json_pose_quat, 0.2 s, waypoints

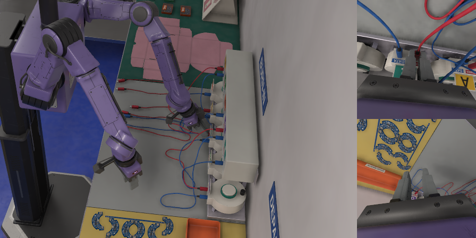R 391 -416 1032, 13 11 -99, -64 77 0, 26. L 634 11 862, 58 0 -81, 0 100 0, 11. Base. Camera 500 -1442 2329, 1 72 -70, 99 7 9
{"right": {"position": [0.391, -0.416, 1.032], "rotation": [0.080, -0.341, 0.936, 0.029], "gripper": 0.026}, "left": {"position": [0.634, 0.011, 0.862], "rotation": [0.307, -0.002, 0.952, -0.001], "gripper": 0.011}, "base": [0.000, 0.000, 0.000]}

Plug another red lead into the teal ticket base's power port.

{"left": {"position": [0.635, 0.011, 0.863], "rotation": [0.309, -0.001, 0.951, -0.001], "gripper": 0.026}}
